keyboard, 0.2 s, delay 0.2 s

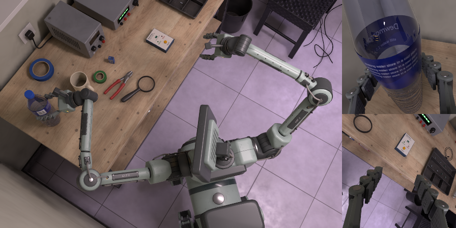R 164 1363 739, -44 80 41, 18 -37 91, 66. L -535 1509 515, -91 39 -10, -11 2 99, 72. Camera 1665, 1 95 31, 100 -2 0

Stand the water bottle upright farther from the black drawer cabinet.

L> z43
